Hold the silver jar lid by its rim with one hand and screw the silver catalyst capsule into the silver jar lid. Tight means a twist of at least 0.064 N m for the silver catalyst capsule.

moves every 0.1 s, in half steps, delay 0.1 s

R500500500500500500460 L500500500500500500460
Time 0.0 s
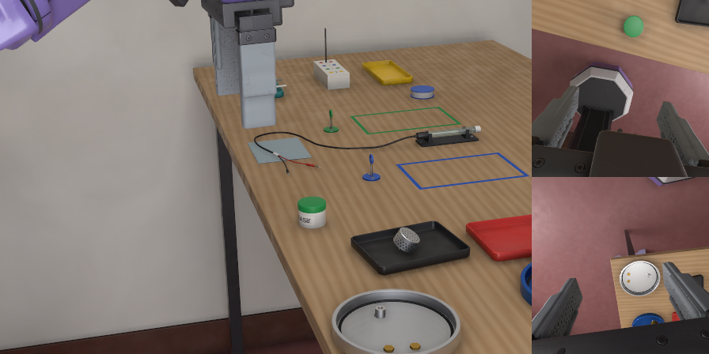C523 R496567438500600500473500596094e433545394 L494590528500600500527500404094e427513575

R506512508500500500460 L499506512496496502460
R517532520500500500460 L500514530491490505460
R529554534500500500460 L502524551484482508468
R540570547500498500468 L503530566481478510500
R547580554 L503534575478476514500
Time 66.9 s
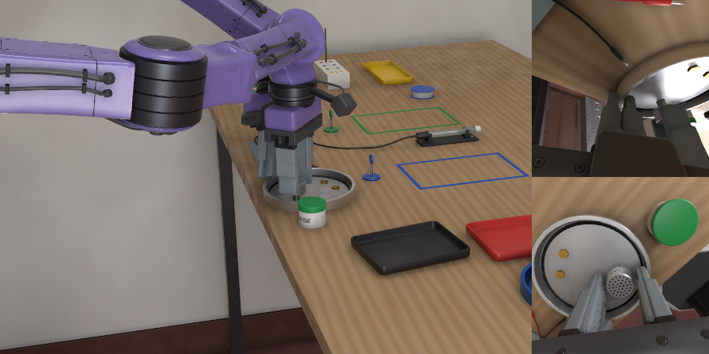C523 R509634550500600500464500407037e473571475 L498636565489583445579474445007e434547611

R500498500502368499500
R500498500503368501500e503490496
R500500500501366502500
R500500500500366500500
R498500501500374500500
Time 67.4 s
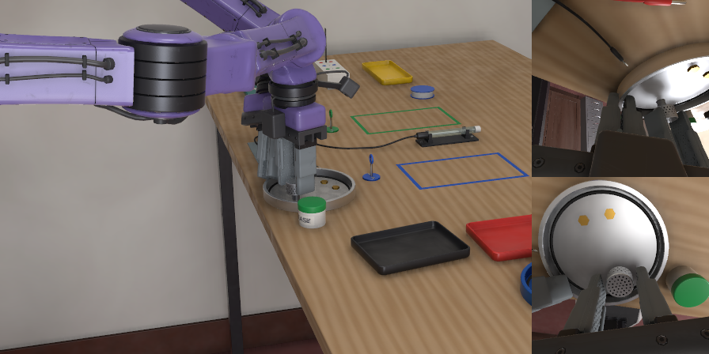C523 R509634550500600500562500422037e473567475 L498636565489583446579474445007e434547611

R500498500500412500500
R500500500
R500500500500488500500
hold
hold
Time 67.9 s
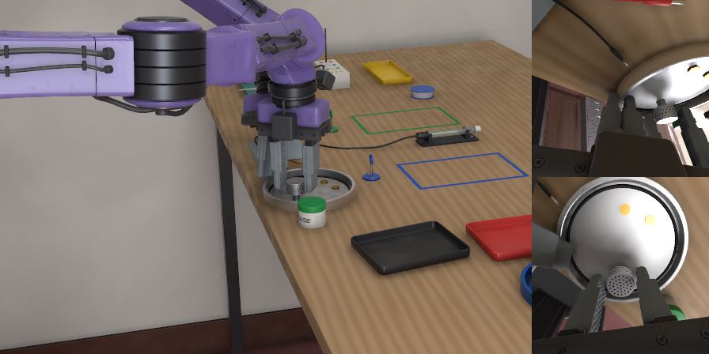C523 R508634550500600500592500461037e473565476 L498636565489583445579474445007e434547611

R500500500500548500491
R500500500500594500500
R500500500500626500500
R500500500500632500497
R500500500500634500500
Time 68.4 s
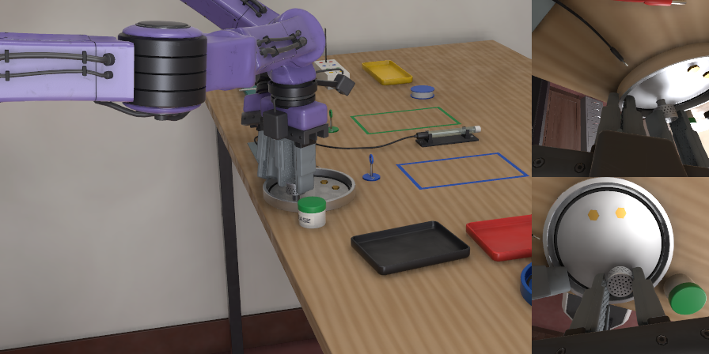C523 R508634550500600500558500418029e473566475 L498636565489583445579474445007e434547611

R500500500500634500496e497524499
R500500500500634500508
R500500500500634500500
R500500500500634500500
R500500500498634501500
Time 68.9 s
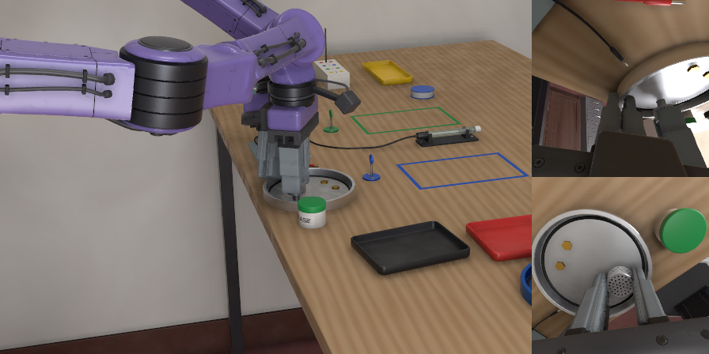C523 R508634550500600500458500409029e473571475 L498636565489583445579474445007e434547611

R500500500498632501500
R500500500500632500500
R500500500500634500500
R500500500500634500500
R500500500500634500500
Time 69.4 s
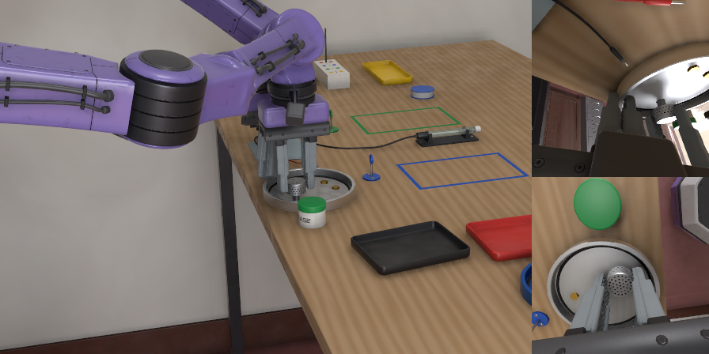C523 R509634550500600500400500490029e472575475 L498636565489583445579474445007e434547611

R500500500500626500500
R499500498500588500500
hold
hold
R500500500
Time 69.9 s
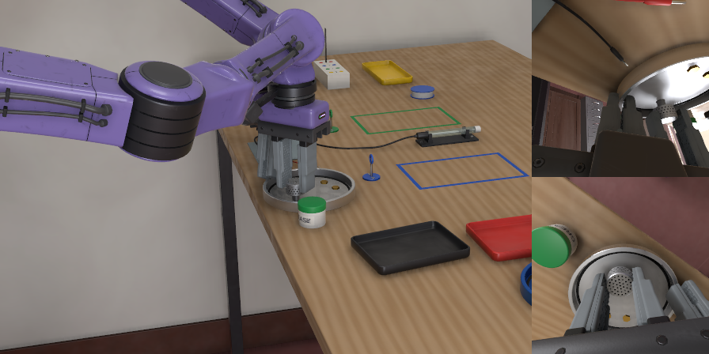C523 R508634550500600500417500556029e471578475 L498636565489583445579474445007e434547611

hold
R500500500500492500510
R500500500500454500508
R500500500500410500500e502494499
R500500500500378500500
R500500500500368500500
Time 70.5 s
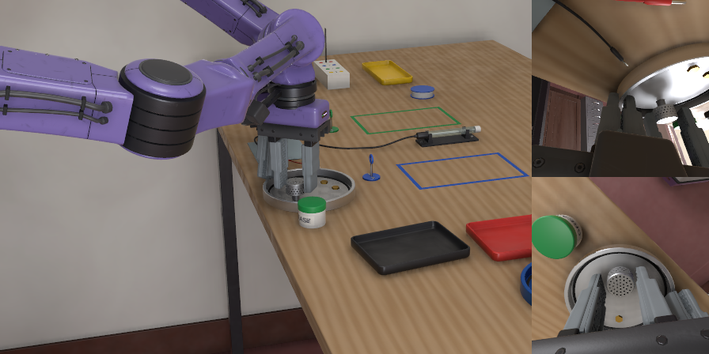C523 R508634550500600500406500535037e471577475 L498636565489583445579474445007e434547611

R500500500500368500500
R500500500500368500500
R500500500500366500500
R500500500500366500500
R500500500500366500500
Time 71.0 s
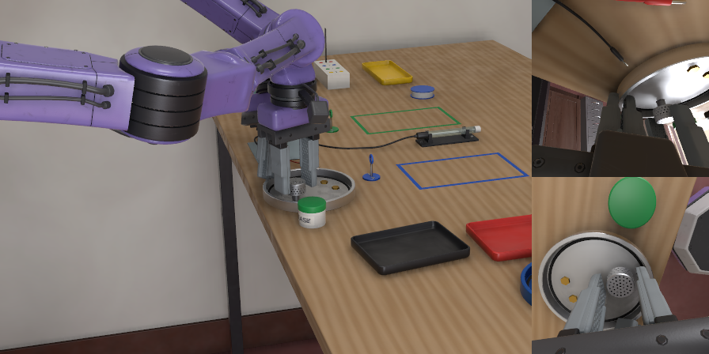C523 R508634550500600500422500437037e472573475 L498636565489583445579474445007e434547611

R500500500500366500500
R500498500501366502500
R500498500501366502500
R501500502500368500500
R500500500500368500500
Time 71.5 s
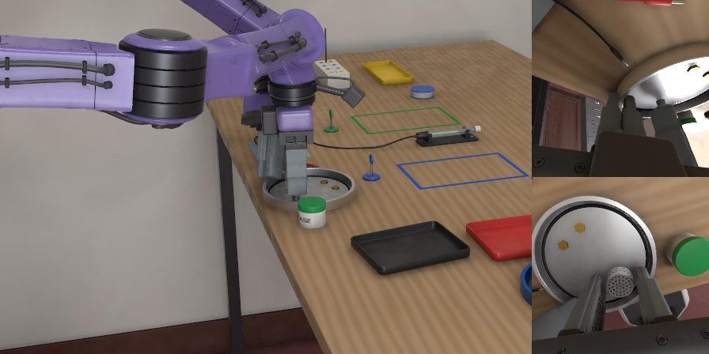C523 R508634550500600500515500401037e473568475 L498636565489583445579474445007e434547611

R500500500500366500500
R500500500500374500500
R500500500502412499500
R500500500
R502498499501488502500
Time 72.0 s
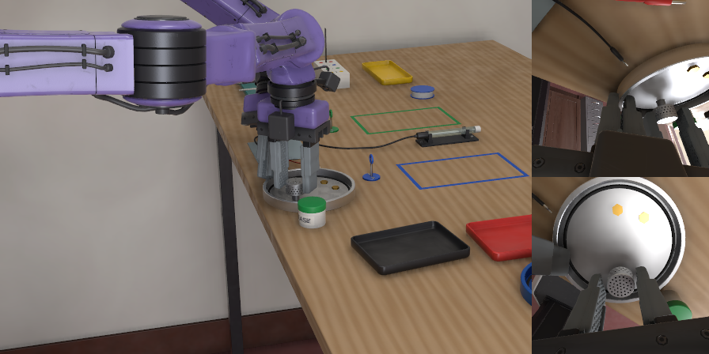C523 R508634550500600500590500456037e473564476 L498636565489583445579474445007e434547611

hold
hold
hold
R500500500500548500491e500514500
R500500500499594498500
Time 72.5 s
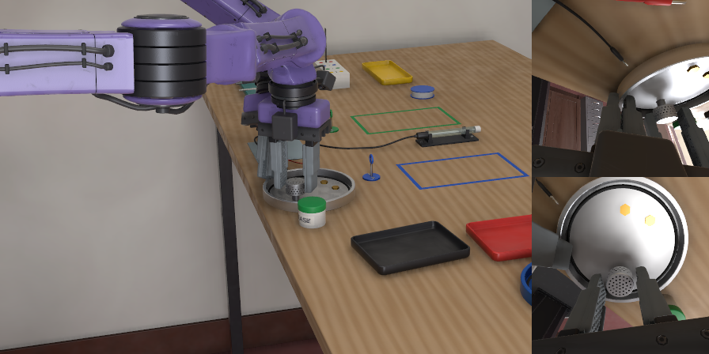C523 R508634550499600500592501461037e473564476 L498636565489583446579474445007e434547611

R500502500500626500500
R500502500500632500497
R500502500500634500500
R500502500498634501500
R500502500498634501496
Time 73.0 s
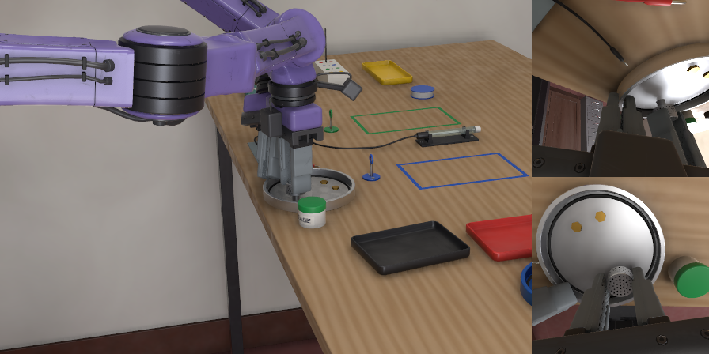C523 R508634550500600500530500405029e473568475 L498636565489583445579474445007e434547611

R500502500500634500508
R500502500500634500500
R500502500498634501500
R500502500498632501500e493528504
R500502500498632501500
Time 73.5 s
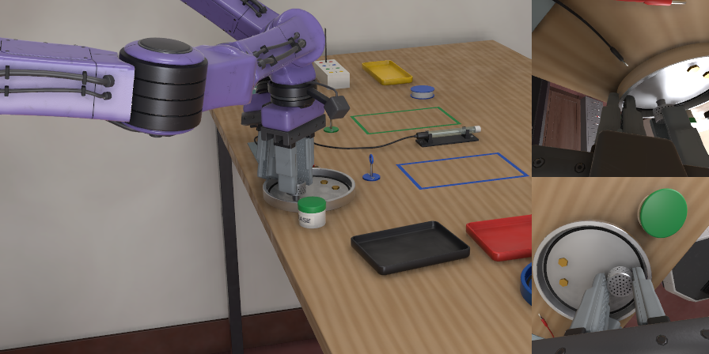C523 R509634550500600500432500426029e473571475 L498636565489583446579474445007e434547611

R500502500500634500500
R500502500500634500500
R500502500500634500500
R500502500500626500500
R500502500500588500500
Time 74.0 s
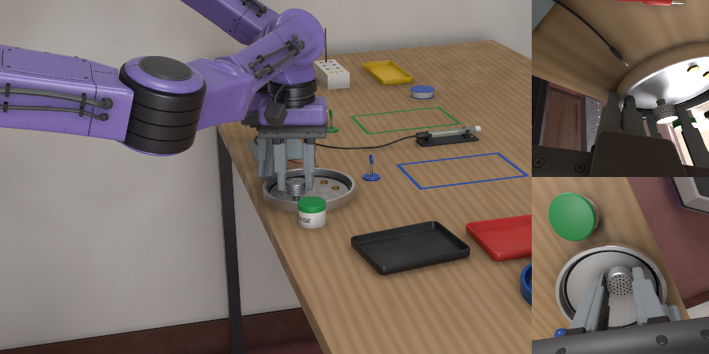C523 R508634550500600500402500521029e471577475 L498636565489583446579474445007e434547611

hold
R500502500500512500500
hold
hold
R500502500500452500510
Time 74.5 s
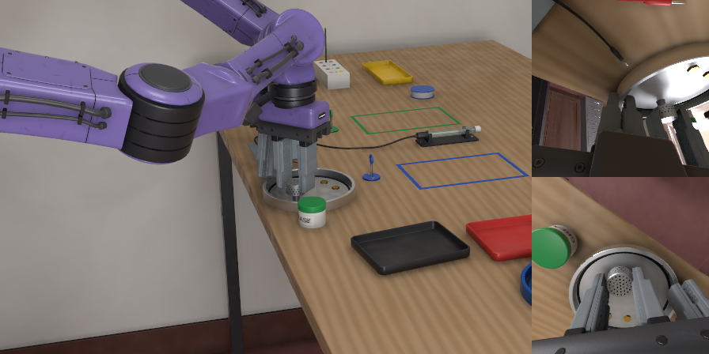C523 R508634550500600500418500557029e470579476 L498636565489583446579474445007e434547611

R500502500500406500508
R500500500500372500500
R500498500500366500500
R500498500500366500500
R500500500500368500500
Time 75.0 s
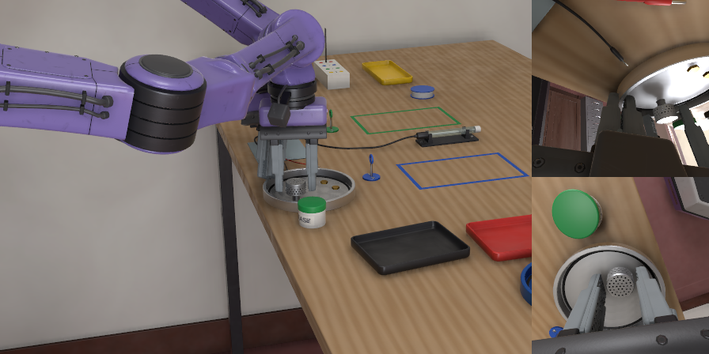C523 R508634550500600500400500494037e472575475 L498636565489583446579474445007e434547611

R500500500501368502500
R500500500501366502500
R500500500500366500500
R500500500500366500500
R500500500500366500500
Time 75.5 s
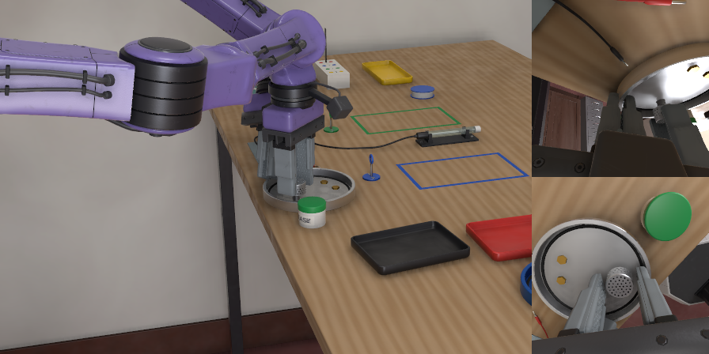C523 R508634550500600500454500411037e473570475 L498636565489583446579474445007e434547611

R501498502500366500500
R500500500502366499500
R501498502503368501500e502490499
R500500500501368502500
R500500500500374500500
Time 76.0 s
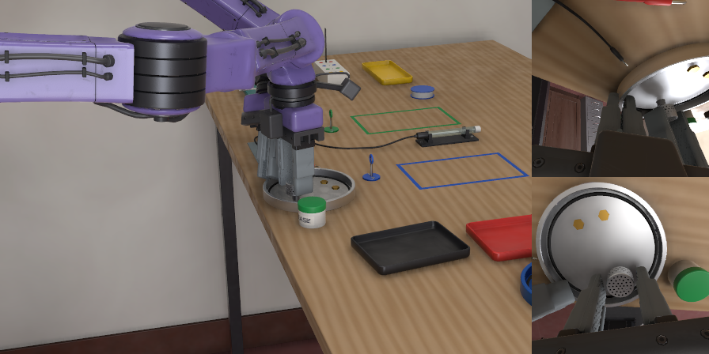C523 R508634550500600500554500416037e473566475 L498636565489583445579474445007e434547611

R500500500500412500500
R500500500500456500500
hold
hold
hold
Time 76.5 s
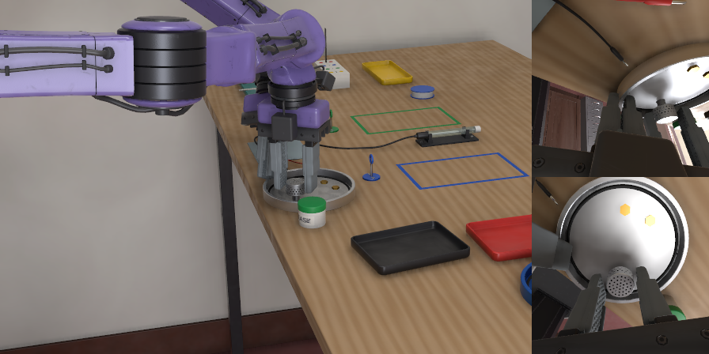C523 R508634550500600500592500461037e473565476 L498636565489583446579474445007e434547611

R500500500500548500491
R500500500500594500500
R500500500500626500500
R500500500500632500500
R500500500500634500500
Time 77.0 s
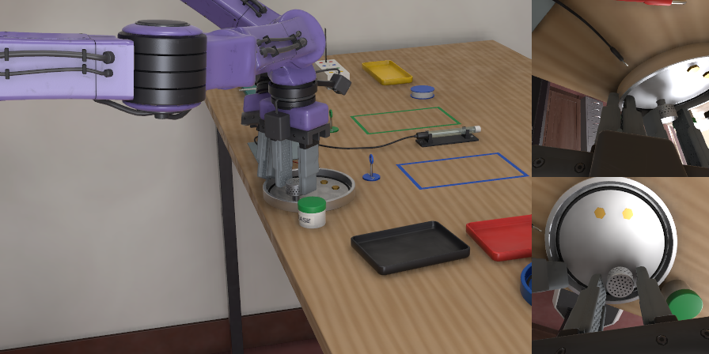C523 R508634550500600500566500425029e473566475 L498636565489583445579474445007e434547611

R500500500500634500497e498524501
R500500500498634501500
R500500500498634501496
R500500500500634500508
R500500500500634500500
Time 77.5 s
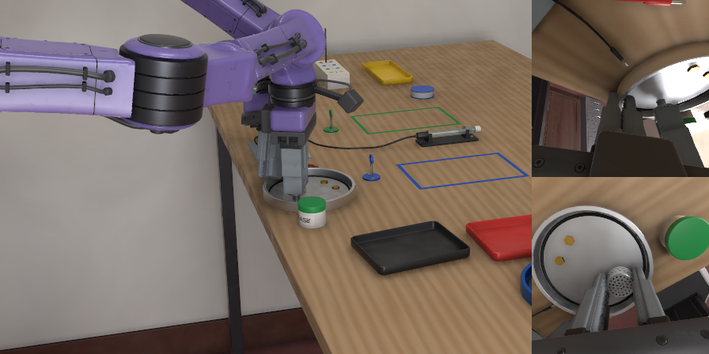C523 R509634550500600500468500405029e473570475 L498636565489583446579474445007e434547611

R500500500500632500500
R500500500498632501500
R500500500498634501500
R500500500500634500500
R499500498500634500500
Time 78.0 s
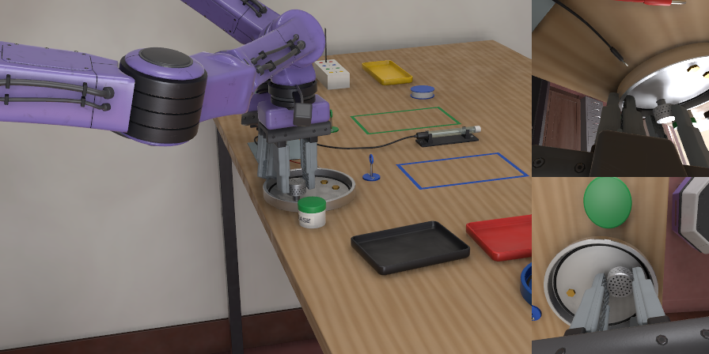C523 R509634550500600500402500479029e472574475 L498636565489583445579474445007e434547611

R499500498500626500500
R500500500500588500500
hold
R500500500500512500500
hold
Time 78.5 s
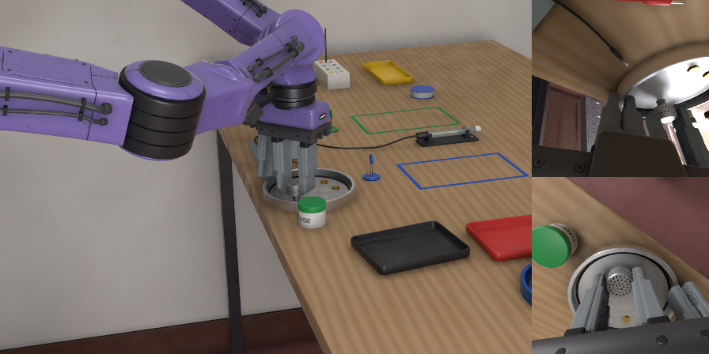C523 R509634550500600500417500556029e471578475 L498636565489583445579474445007e434547611

hold
R500500500500454500510
R500500500500406500508
R500500500500374500500e504484495
R500498500501368502500
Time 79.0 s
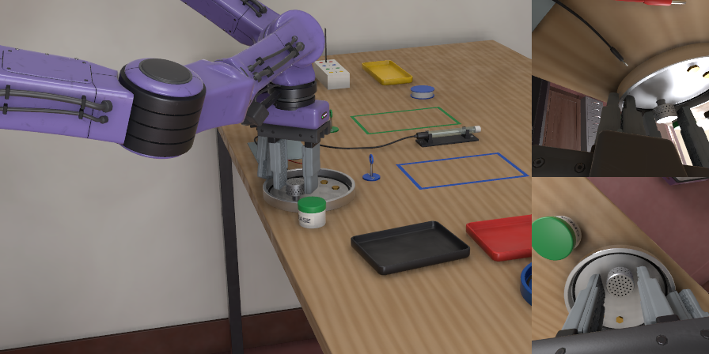C523 R509634550500600500406500535037e471577475 L498636565489583445579474445007e434547611

R500500500501366502500
R500498500500366500500
R500500500500366500500
R500498500500366500500
R500500500500366500500
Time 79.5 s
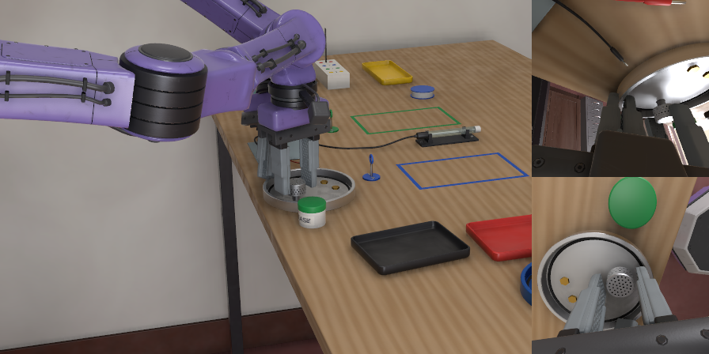C523 R508634550500600500416500445037e472572475 L498636565489583445579474445007e434547611

R500500500502366499500
R500500500502368499500
R500500500500368500500
R500500500500366500500
R501500502500366500500e500488500
